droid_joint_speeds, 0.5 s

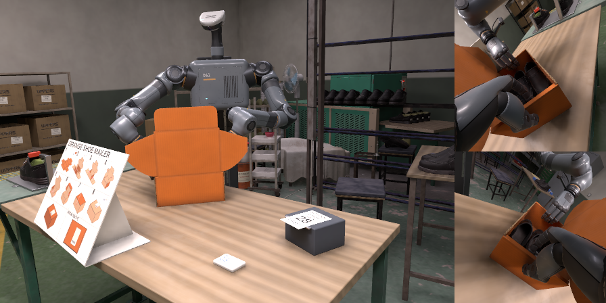R joints 24 55 -20 86 95 -85 -77, 531 -322 874, 0 1 -100, -2 100 1, 11, tips 17 33 123, 25 59 125, 6 61 124, -14 60 121. L joints 40 18 -46 89 64 -70 -35, 529 -78 871, 0 -1 -100, -2 100 -1, 15, tips 17 -30 123, 25 -62 125, 6 -60 124, -14 -62 121. Torso joints 695. Base. Camera 1892 -252 1239, -97 15 -21, 16 99 -4

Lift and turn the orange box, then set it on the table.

[-0.01, 0.00, 0.00, 0.00, 0.00, 0.00, 0.00, 1.00, 0.004, 0.030, -0.009, 0.000, -0.017, -0.005, 0.000, -0.009, -0.003, 0.001, -0.010, -0.002, 0.00, 0.00, 0.00, 0.00, 0.00, 0.00, 0.00, 0.93, 0.000, -0.003, 0.000, -0.001, 0.015, 0.000, 0.000, 0.001, -0.001, 0.001, 0.013, 0.000, 0.000, 0.000, 0.000, 0.000]
